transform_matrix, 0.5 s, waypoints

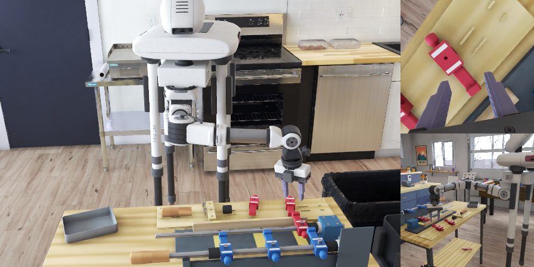R 595 446 902, -6 12 -99, 43 90 8, 45. Base. Camera 1898 308 1670, -91 -13 -39, -13 99 -2
matrix: -0.899 0.435 -0.058 0.595 0.426 0.897 0.115 0.446 0.102 0.079 -0.992 0.902; gripper: 0.045
base: 0.000 0.000 0.000

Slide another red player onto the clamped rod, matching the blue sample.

matrix: -1.000 0.024 -0.007 0.579 0.024 1.000 0.002 0.440 0.007 0.002 -1.000 0.895
base: 0.000 0.000 0.001
